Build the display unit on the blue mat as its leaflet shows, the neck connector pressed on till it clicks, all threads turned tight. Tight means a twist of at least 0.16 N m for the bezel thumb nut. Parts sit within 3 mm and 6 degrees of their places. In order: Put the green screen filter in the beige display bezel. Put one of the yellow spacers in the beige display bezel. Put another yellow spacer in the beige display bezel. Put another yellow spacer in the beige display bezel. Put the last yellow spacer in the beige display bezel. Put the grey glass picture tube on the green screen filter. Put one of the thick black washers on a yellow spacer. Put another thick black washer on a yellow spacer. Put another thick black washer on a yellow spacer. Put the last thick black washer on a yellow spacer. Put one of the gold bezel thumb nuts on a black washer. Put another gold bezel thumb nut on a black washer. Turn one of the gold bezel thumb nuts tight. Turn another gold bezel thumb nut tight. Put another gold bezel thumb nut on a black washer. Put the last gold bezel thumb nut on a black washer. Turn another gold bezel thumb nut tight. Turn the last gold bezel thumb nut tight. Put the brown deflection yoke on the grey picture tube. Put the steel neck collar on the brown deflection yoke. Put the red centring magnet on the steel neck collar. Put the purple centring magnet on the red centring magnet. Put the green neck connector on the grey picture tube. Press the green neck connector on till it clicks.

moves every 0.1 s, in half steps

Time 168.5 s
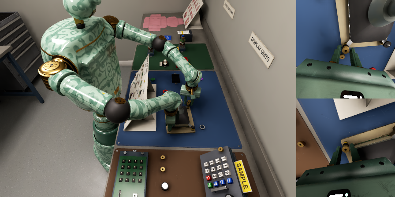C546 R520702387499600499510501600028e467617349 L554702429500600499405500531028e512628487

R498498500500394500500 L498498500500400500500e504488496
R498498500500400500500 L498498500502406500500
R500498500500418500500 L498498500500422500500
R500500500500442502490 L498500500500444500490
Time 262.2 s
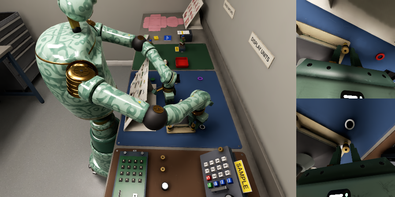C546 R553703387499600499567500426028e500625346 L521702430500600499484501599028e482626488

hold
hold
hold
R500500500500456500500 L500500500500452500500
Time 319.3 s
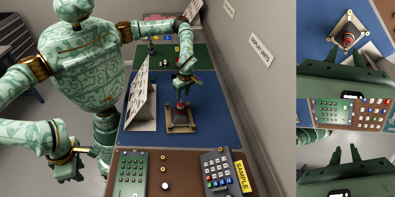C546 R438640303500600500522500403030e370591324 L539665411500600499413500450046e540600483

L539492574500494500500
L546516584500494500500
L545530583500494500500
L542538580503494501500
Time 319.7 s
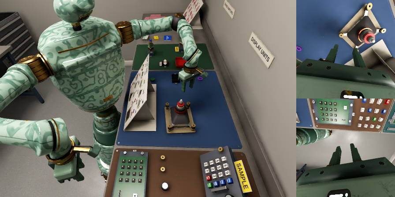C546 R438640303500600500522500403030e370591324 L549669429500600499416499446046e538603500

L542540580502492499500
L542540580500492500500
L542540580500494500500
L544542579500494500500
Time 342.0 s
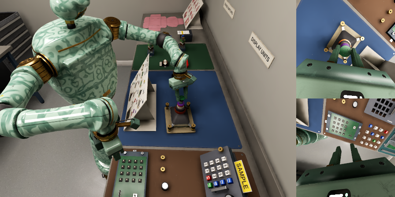C546 R464640318500600500546500411030e393591322 L537669407510596475407499463035e518625492

L500510500
L500512500
L500512500
L498502500500500502500
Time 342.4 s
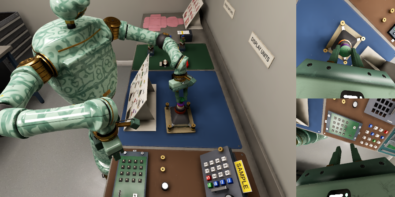C546 R464640318500600500546500411030e393591322 L537671407510596475407500463035e518627492

L498500500500500500500
hold
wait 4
L500504500
L498508500
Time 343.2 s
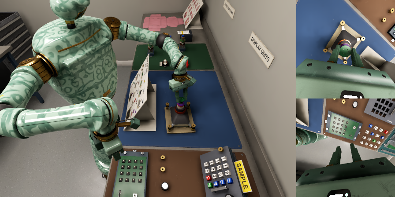C546 R464640318500600500546500411030e393591322 L537671407510596475407499463035e518627492

L498514500
L498518500
L498522500502500502500
L498526500
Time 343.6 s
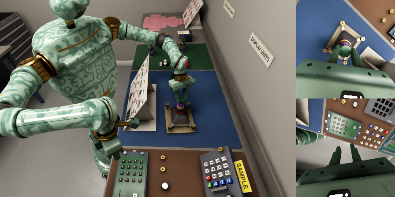C546 R464640318500600500546500411030e393591322 L537671407510596474407500462035e518627492

L498528500
hold
hold
hold
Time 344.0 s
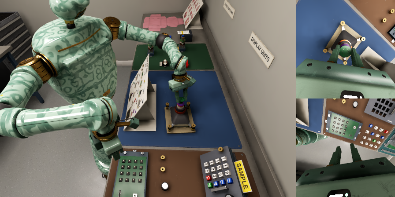C546 R464640318500600500546500411030e393591322 L537671407510596474407500462035e518627492

L498512500
L498502500502502502510
L498500500
hold
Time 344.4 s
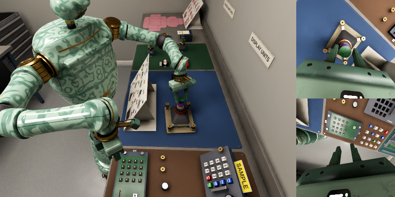C546 R465640318499600500546500411030e393591322 L537672407509596475407500463045e518627492

hold
L500496502502500502500
L501492504513500506500
L499484504526498509500
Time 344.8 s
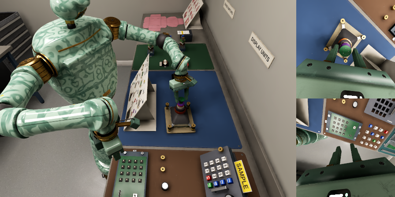C546 R465640318500600500546500411030e393591322 L537670408507598482407499463045e518625490

L497480505531498513500
L497480507531500513500
L499488504520500507500
hold
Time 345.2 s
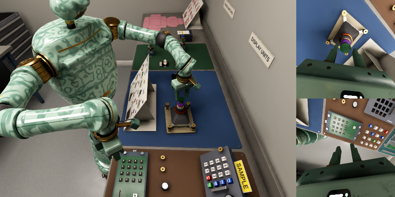C546 R464640318500600500546500411030e393591322 L536667408500600499407499462045e518618479

L498500502500500500500
L498498502500500500463
hold
hold
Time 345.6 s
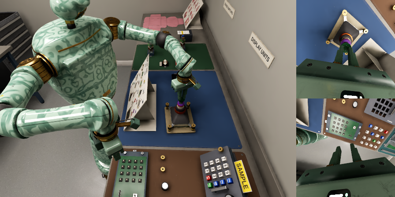C546 R464640318500600500546500411030e393591322 L536667408500600499407500462015e518618479

hold
hold
L500504500
L500508500
L498510500
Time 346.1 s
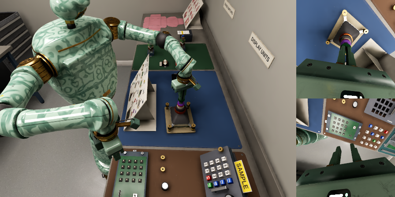C546 R464640318500600500546500411030e393591322 L537668408500600499407500462005e518618479

L498510502
L498512502
L500516502
L500520502500500502500
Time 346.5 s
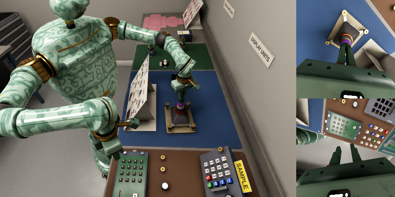C546 R464640318500600500546500411030e393591322 L536668408500600499407500462005e518619479

L500526502
L498530502
L498534502
L500538502
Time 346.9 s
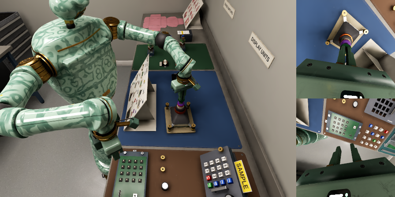C546 R464640318500600500546500411030e393591322 L537669408500600498407500462005e518619479

L498540502
hold
hold
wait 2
L498524502
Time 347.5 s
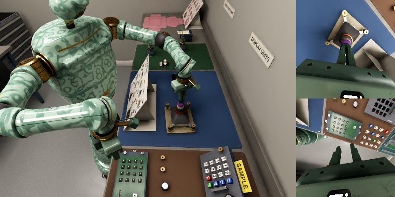C546 R464639319500600500546500411030e393591322 L537669408500600498407500462005e518619479

L498508502
L498498502
L498490502500500500539
hold
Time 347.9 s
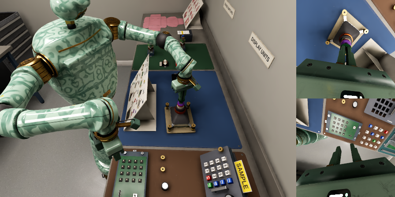C546 R465640318499600500546500411030e393591322 L537668408499600499407499462016e518618479

L498494500
hold
L500500500
L500506500
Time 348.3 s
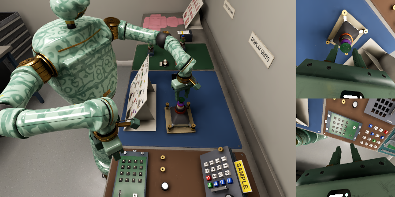C546 R464640318500600500546500411030e393591322 L536667408500600499407499462044e518618479

L498514500
L498514500
L500512500
hold
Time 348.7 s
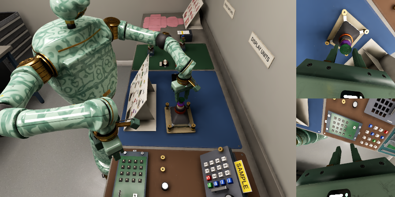C546 R464640318500600500546500411030e393591322 L537670408500600499407499462044e518620479

hold
L498498502500500500479
hold
hold
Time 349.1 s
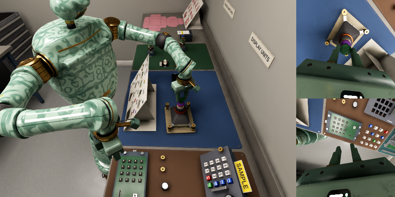C546 R465640318499600500546500411030e393591322 L536670408500600499407499462035e518620479

hold
hold
hold
hold
hold
hold
hold
L498498502
L498496502
hold
hold
hold
L498498502
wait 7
L498498502500500500510
hold
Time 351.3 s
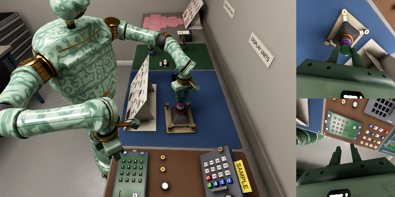C546 R465640318499600500546500411030e393591322 L536670408500600499407499462037e518620480

hold
L500500500
L500496500
L499478504
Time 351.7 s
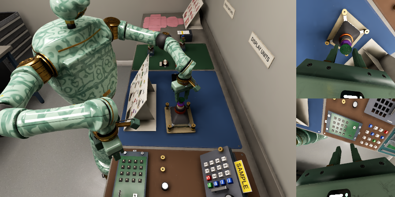C546 R465640318499600500546500411030e393591322 L537670409499600499407499462045e518620479

L495462515500500500503
L486468547
L480482577500500500503
L477496594
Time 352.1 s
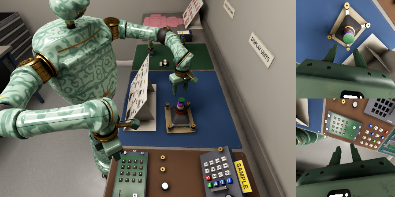C546 R464640318500600500546500411030e393591322 L534664418500600499407500462051e520616490

L474506598500500500504
L472512601
L474514598
L475516594
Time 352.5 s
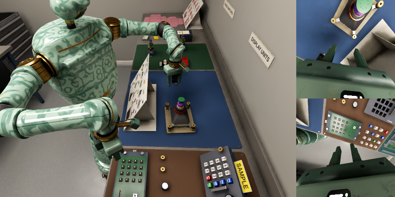C546 R464640318500600500546500411030e393591322 L529666439501600499407500462055e519617512

L476514590
L479512575
L482510558
L489506539
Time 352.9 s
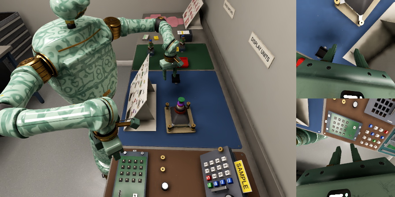C546 R464640318500600500546500411030e393591322 L525669456500600498407500462055e513616529

L494504523
L496502511
hold
hold
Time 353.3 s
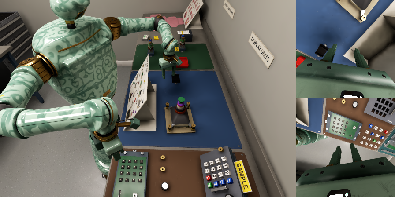C546 R464640318500600500546500411030e393591322 L524669459500600499407500462055e512616532

hold
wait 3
L500500498
hold
L500498500
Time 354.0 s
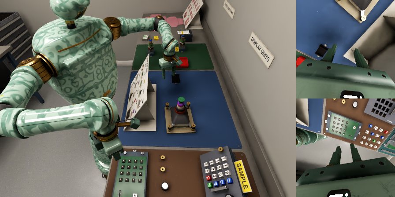C546 R464640318500600500546500411030e393591322 L524669458500600499407500462055e512616531

hold
hold
hold
hold
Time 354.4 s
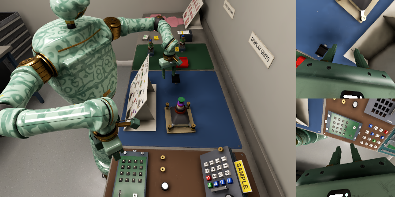C546 R464640318500600500546500411030e393591322 L524669458500600499407500462055e512616531

hold
hold
hold
hold
